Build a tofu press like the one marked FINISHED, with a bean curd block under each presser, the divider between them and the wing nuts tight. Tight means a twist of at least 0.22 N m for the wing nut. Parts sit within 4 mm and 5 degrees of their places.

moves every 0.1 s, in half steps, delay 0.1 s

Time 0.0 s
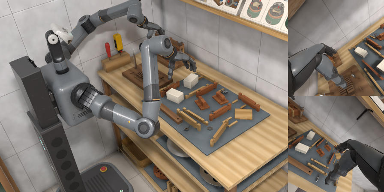C537 R516710566499600500582501557096t517487622i529606624m506607625r482607621e475735507 L491715661501600500418500443096t517513622i529394623m506393625r482393621e395691689

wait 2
Lr501511502
Lr504542495
Lr505563468
Lr504552450
Lr501525456
hold
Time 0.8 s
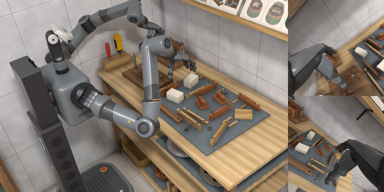C537 R516710566499600500582501557096t517487622i529606624m506607625r482607621e475735507 L491715661501600500418500443096t517513622i529394623m506393625r487456593e395691689

Lr500501493
Lr500500495
Lr500499496
Rr501490501
Rr504458495
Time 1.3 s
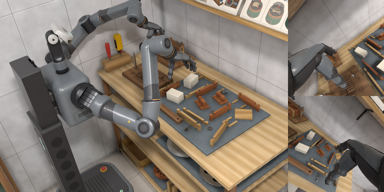C537 R516710566499600500582501557096t517487622i529606624m506607625r482607621e475735507 L491715661501600500418500443096t517513622i529394623m506393625r487460568e395691689

Rr505437468
Rr504448448
Rr501476454
Rr500496476
Rr500500492
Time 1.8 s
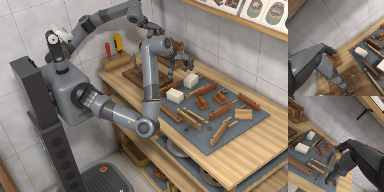C537 R516710566499600500582501557096t517487622i529606624m506607625r487540575e475735507 L491715661501600500418500443096t517513622i529394623m506393625r487460567e395691689

hold
hold
L500502494496500498500
L503508486490498498500
L506512479484496498500
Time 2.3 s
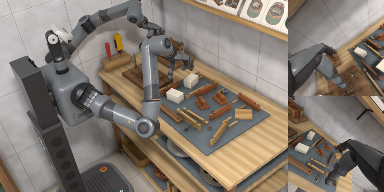C537 R516710566499600500582501557096t517487622i529606624m506607625r487540567e475735507 L492715660502600497418500443096t517513622i529394623m506393625r487460567e395691689

L508516471478494495500e504508502
L510518461472492495500e501510503
L509520452464490494500e506516502
L510522444457486495500e505522504
L510520437450484497500e507524503
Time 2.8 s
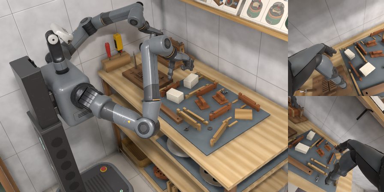C537 R516710566499600500582501557096t517487622i529606624m506607625r487540567e475735507 L495720649507596471422487438096t517513622i529394623m506393625r487460567e396694689

L510516433444480499500e507528503
L510514428436476502500e507534505
L510508427431472506500e504536506
L510500428425468510500e507536503
L511494431418464516500e505542504
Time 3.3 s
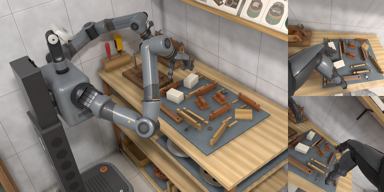C537 R516710566499600500582501557096t517487622i529606624m506607625r487540567e475735507 L498722628518565426437450441096t517513622i529394623m506393625r487460567e398702690

L513486436412460525500e506544502
L513480447409458532500e503550503
L517478457404456541500e503552503
L520478472400454550500e502552501
L526480485397454557500e498554499
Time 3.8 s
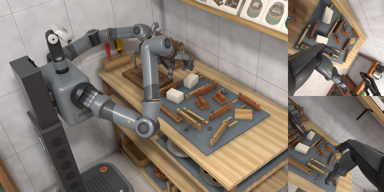C537 R516710566499600500582501557096t517487622i529606624m506607625r487540567e475735507 L504715613545498411476403490096t517513622i529394623m506393625r487460567e399714690

L530486499395454563500e496558498
L533494514392456570500e494558498
L533506524389460578500e493558497
L536504534384460583500e491552496
L535486540383462580500e492532499
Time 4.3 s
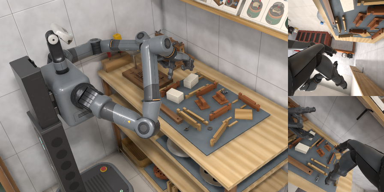C537 R516710566499600500582501557096t517487622i529606624m506607625r487540567e475735507 L514713618588473461518443580096t517513622i529394623m506393625r487460567e399728690

L531464541390464570500e495508502
L527460541398466564500e495490507
L523476539405468565500
L520500536408470568500
L514520529410470572500
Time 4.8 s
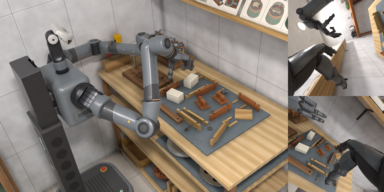C537 R516710566499600500582501557096t517487622i529606624m506607625r487540567e475735507 L522708630598520499491545589096t517513622i529394623m506393625r487460567e397730690

L505536524419470573500e498482506
L493536523432466567500
L482528523450462560500
L472518525466462551500
L465516522475464546500
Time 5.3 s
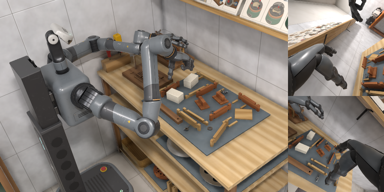C537 R516710566499600500582501557096t517487622i529606624m506607625r487540567e475735507 L520718637569572495434566535096t517513622i529394623m506393625r487460567e397725692

L458520519480464544500
L452522517483466543500
L449522514486468540500
L445520512489470537500
L443518512492472536500
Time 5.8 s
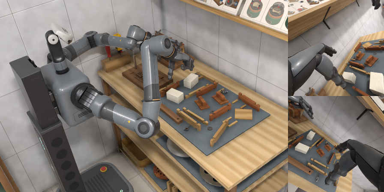C537 R516710566499600500582501557096t517487622i529606624m506607625r487540567e475735507 L506725641538592496407538498096t517513622i529394623m506393625r487460567e395718694

L443516512495474533500
L446514510499478530500
L451510510500480526500
L456508508502482522500
L460506508503484519500
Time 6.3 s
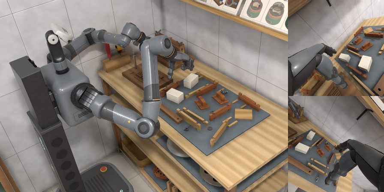C537 R516710566499600500582501557096t517487622i529606624m506607625r487540567e475735507 L491730644512599497404511475096t517513622i529394623m506393625r487460567e393713695

L467504508504488517500
L474502507504492512500
L481502503501494509500
L488500502500496504500
L493500501501498503500
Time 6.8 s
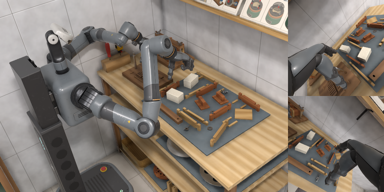C537 R516710566499600500582501557096t517487622i529606624m506607625r487540567e475735507 L483731645501600499406500466096t517513622i529394623m506393625r487460567e393711695

hold
hold
hold
R503506493500502500500e493502491
R507512483500506500500e484502476
R514524467500512500500e470504457
